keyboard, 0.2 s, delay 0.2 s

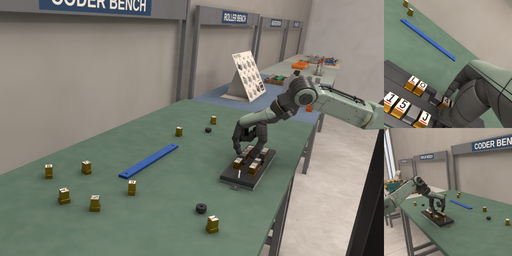R 215 415 1084, -6 100 3, -89 -6 45, 14, tips 19 33 148, 20 79 149, 8 54 78, -14 50 71. Base. Camera 1323, 3 31 95, 100 -9 0

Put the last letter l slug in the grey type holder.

> a20 r13 w21 i3 q8 l1 middle 0 -2 4 ring 0 -1 2
